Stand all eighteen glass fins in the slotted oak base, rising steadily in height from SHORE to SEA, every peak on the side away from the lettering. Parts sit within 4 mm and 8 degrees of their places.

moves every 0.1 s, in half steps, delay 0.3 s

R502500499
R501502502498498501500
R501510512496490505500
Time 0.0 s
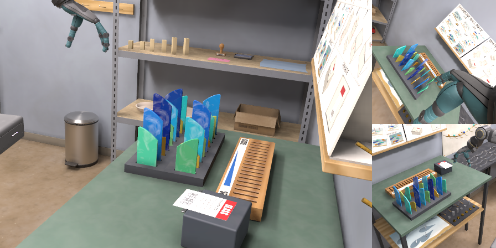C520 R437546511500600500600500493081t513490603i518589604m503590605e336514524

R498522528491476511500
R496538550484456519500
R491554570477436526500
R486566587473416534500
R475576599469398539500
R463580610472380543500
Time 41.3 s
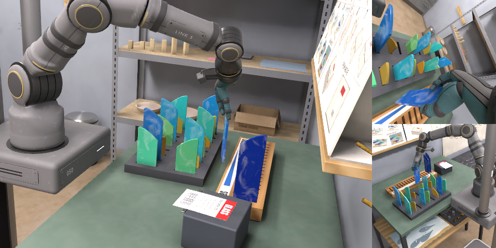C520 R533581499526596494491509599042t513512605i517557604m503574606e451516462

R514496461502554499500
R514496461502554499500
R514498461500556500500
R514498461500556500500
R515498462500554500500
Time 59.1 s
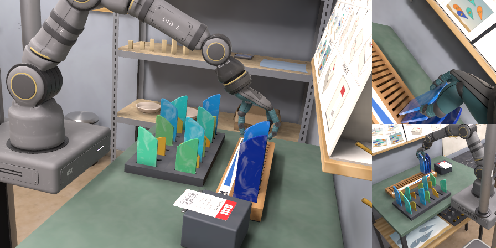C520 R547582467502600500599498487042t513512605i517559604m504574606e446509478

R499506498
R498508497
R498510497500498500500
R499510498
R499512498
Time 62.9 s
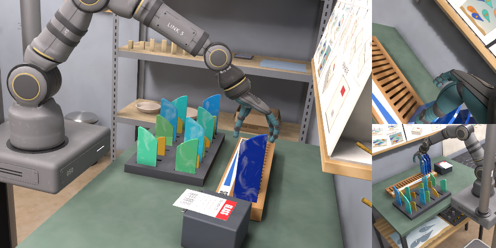C520 R548587478501600500599498488075t512496605i518583605m503583605e449511481

R466492631
R466492631501500502500
R468492631
R468492631
R468494631500500503500
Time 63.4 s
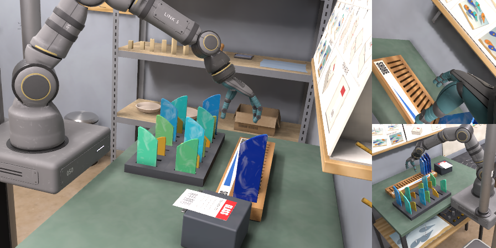C520 R542585504502600499599498489074t512496605i518583605m503583605e444509493

R467494629
R467494629
R469492628
R470494623
R474496605
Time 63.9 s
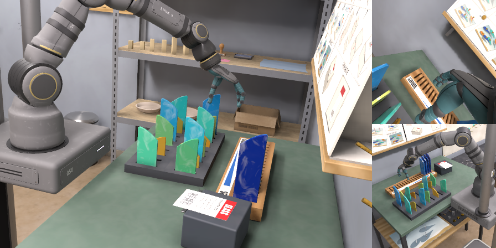C520 R534583537500600499599500488074t512496605i518583605m503583605e441510504

R478498582
R484500553
R491502531
hold
hold
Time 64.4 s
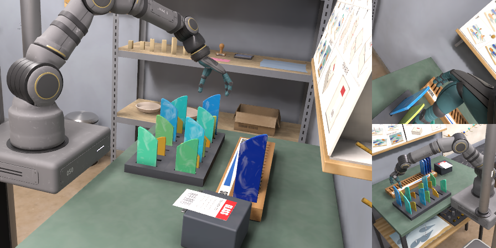C520 R528582561500600499599500488074t512496605i518583605m503583605e441515514

hold
hold
R502508499
R502516499
R502534499502498499500
R500546497
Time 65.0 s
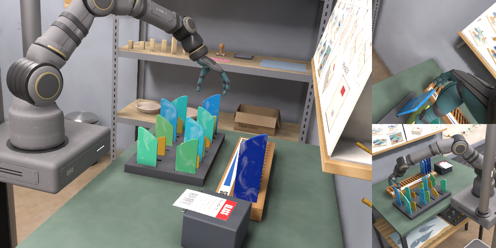C520 R527583563500600499599500488074t512496605i518583605m503583605e441517516

R500548497
R500538497t500502500i500497500m500497500
R500524497t500504500i500495500m500495500
R500514497i500495500m500494500
Rt500504500i500497500
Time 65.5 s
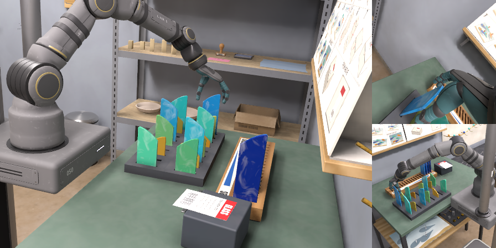C520 R527591564500600500599500489074t512496605i518583605m503583605e442518517

Rt500501500m500499500
Rt500507500i500495500m500498500
Rt500503500m500495500
Rt500508500i500491500m500489500
Rt500510500i500494500m500489500
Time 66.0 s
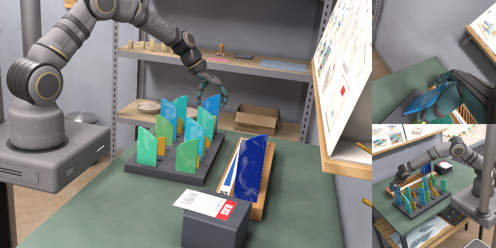C520 R527594564500600500599500489064t513501605i517577605m503577605e442519518

Ri500495500m500501500
Rt500498500m500499500
Rt500503500i500497500m500495499
Rt500508499i500493499m500491499
Rt501516499i500491499m500492499
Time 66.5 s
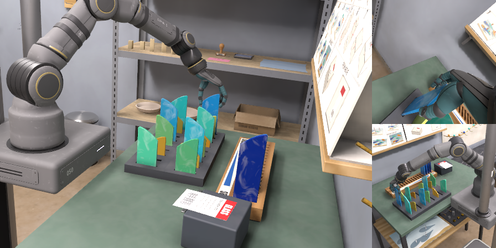C520 R527594564501600500599499489049t513508605i517567605m503573606e442519518

hold
Rt500516498i500494499m501488498
R500498497i500495499m501486498
Rm501485498
hold
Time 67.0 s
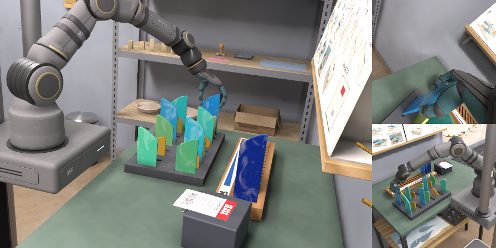C520 R527594564500600500599500489043t513510605i517558604m503573606e442519518

hold
R500490497
R500480497
R500468497
R502464496
R516464491
R535468480
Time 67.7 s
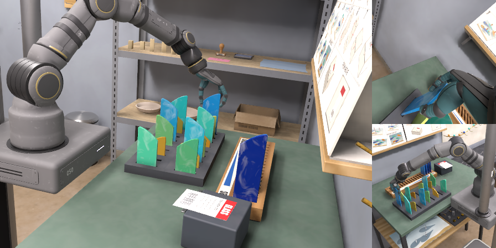C520 R527593564501600500599499489040t514510605i517554604m503573606e442519518

R559474462501502502500
R576482441
R574488415500502500500t498514498
R561490392
R539492376
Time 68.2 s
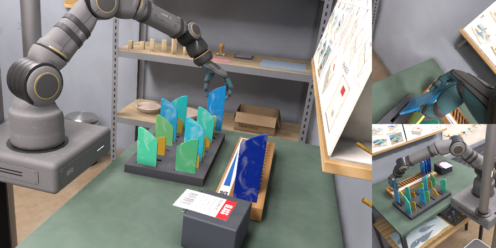C520 R532586561500600500599500489040t514510605i517554604m503573606e444519516

R523494368
R512494363499500498500
R507496362
R504496362499502498500
R502498363
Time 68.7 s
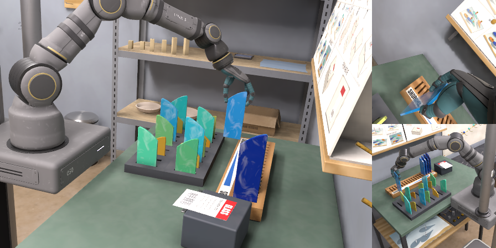C520 R545584538500600500599500488041t513510605i517554604m503573606e449517507

R502498363
R502498363
R504496362
R502498366
R504496379499500498500
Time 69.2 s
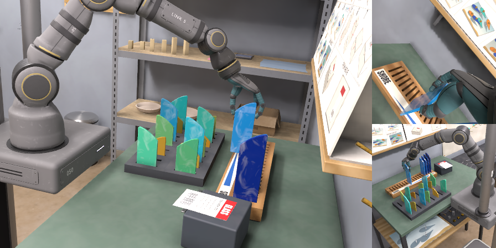C520 R547584508501600500599499488041t513510605i517554604m503573606e447511494

R503498397
R501500423
R500502446
R501504467
R500504483
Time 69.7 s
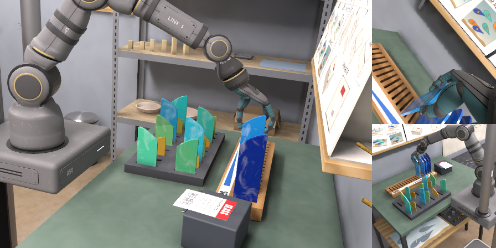C520 R548583480502600499599498488041t513510605i517554604m503573606e447510483

hold
hold
R500498497
hold
hold
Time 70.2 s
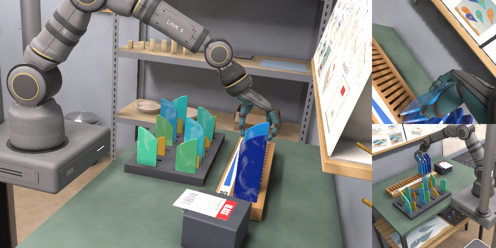C520 R548584473502600499599498488041t513510605i517554604m503573606e448510480

hold
R499502498500498500500
R499506498
R499510498
R499512498500498500500
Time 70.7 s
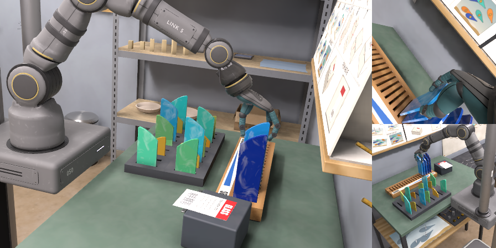C520 R548584473502600499599498488041t513510605i517554604m503573606e448510480

R500512497
R500512497
R499512498
R500512500
R500512500
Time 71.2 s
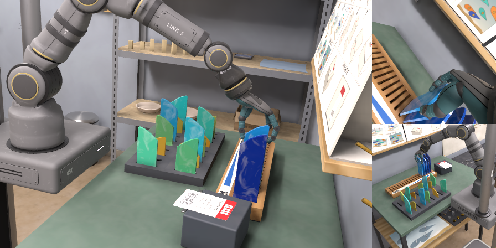C520 R548587473502600499599498489041t513510605i517554604m503573606e449511479

R500512500
R500512500
R500512500
R499512498
R499512498
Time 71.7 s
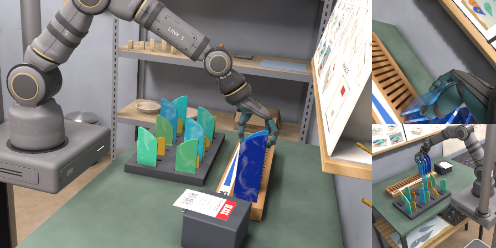C520 R548589473502600499599498489041t513510605i517554604m503573606e450511479

hold
hold
hold
Rt499507500m500492499
Rt500499500m500499500
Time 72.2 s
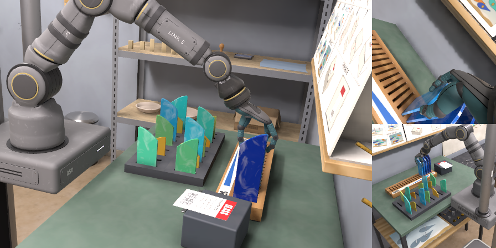C520 R548592473502600499599498489040t513510605i517554604m503573606e451512479

Ri500501500m500501500
Rt500499500i500502500m500502500
Rt500498500i500503500m500502500
Rt500497500i500504500m500502500
Rt500493500i500515502m500508500
Rt500492500i500520502
Rt500494500i500517501m500505499
Rm500499499
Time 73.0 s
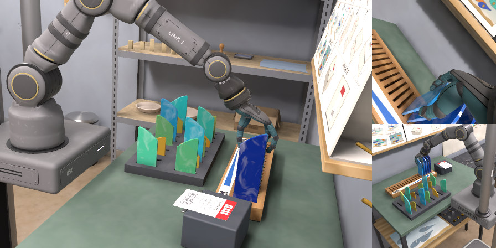C520 R548592473502600499599498489047t513507605i517557604m503576606e451512479

R502496499t500495500i500508500m500502500
R504486499t500496500m500501500
R505472504500492500500
R505456511500482500500m500499500
R501446519500470500500
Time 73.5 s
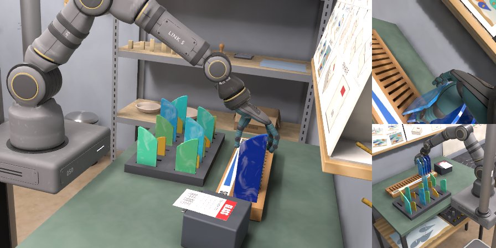C520 R548592473502600499599498489070t513499605i517579606m503582605e451512479

R501444529502460499500
R497444534502452499500
R491450539500446500500
R485456540501444502500
R478460541501444502500
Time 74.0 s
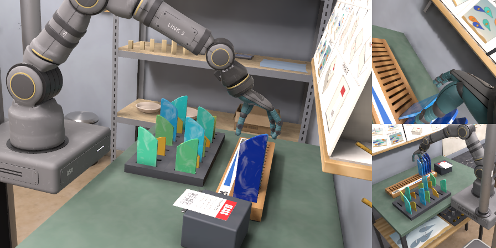C520 R549583476502600499600498505075t513496605i517583606m503583606e448511476

R470466541503444500500
R464470538500444500500
R459474539500444500500
R455478540501444502500
R455480540501444502500
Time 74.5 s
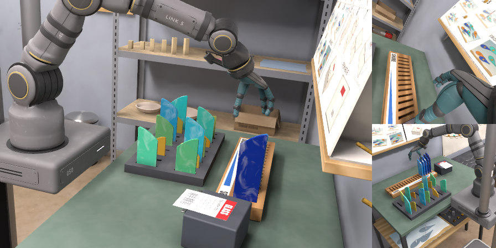C520 R545574485502600500589498545074t513496605i517583606m503583606e446510470

R455484540501444502500
R458486540501444502500
R460490541501444502500
R462490540501444502500
R462492540500444500500
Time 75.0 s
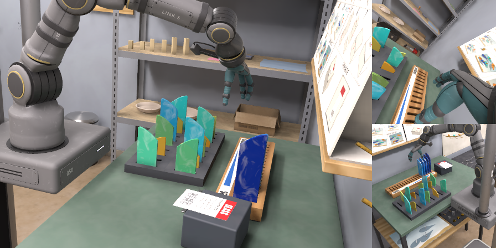C520 R537569493502600501566498575074t513496605i517583606m503583606e444510467

R460494541498444501500
R460496541498444501500
R462496542498444501500
R462500540501444502500
R462500542501444502500
